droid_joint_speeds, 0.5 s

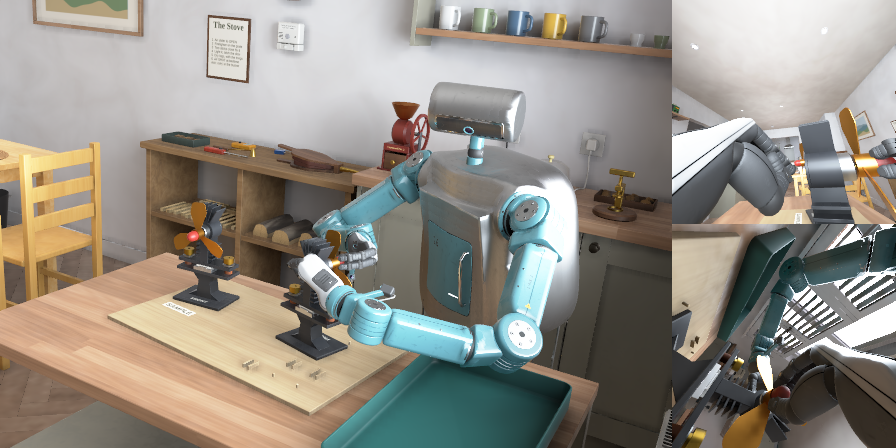R joints 58 27 -71 125 -21 -26 -8, 490 87 182, 92 40 0, -38 89 26, 12, tips 15 33 124, 22 58 125, 4 62 125. L joints 53 39 -31 83 141 -49 -48, 596 137 186, 1 -93 -37, -58 29 -76, 0, tips 21 -44 80, 17 -48 125, 6 -43 74. Torso joints 199. Base. Camera 1107 1401 707, -40 -87 -29, -92 40 7

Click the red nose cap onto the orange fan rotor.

[-0.02, 0.02, 0.00, 0.03, -0.01, -0.01, -0.01, 1.00, 0.000, 0.000, 0.000, 0.000, 0.000, 0.000, 0.000, 0.000, 0.000, 0.00, 0.00, 0.00, 0.00, 0.00, 0.00, 0.00, 1.00, 0.000, 0.000, 0.000, 0.000, 0.000, 0.000, 0.000, 0.000, 0.000, 0.000, 0.000, 0.000, 0.000]
